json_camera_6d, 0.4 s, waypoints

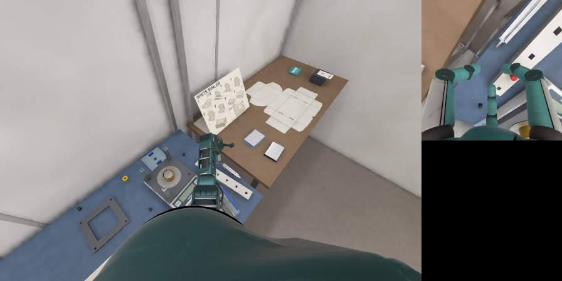R 16 93 938, -3 60 80, -52 68 -52, 47, tips 0 -33 152, 26 15 153, -28 16 153. Base. Camera 875, 0 -59 -81
{"arm": {"position": [0.016, 0.093, 0.938], "rotation": [0.855, 0.429, -0.290, -0.518, 0.679, -0.521], "gripper": 0.047, "thumb": [0.000, -0.033, 0.152], "index": [0.026, 0.015, 0.153], "middle": [-0.028, 0.016, 0.153]}, "base": [0.000, 0.000, 0.000]}

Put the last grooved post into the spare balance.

{"arm": {"position": [0.023, 0.096, 0.933], "rotation": [0.391, 0.761, -0.518, -0.918, 0.280, -0.283], "gripper": 0.048, "thumb": [0.000, -0.033, 0.153], "index": [0.028, 0.016, 0.153], "middle": [-0.028, 0.017, 0.153]}, "base": [0.000, 0.000, 0.000]}
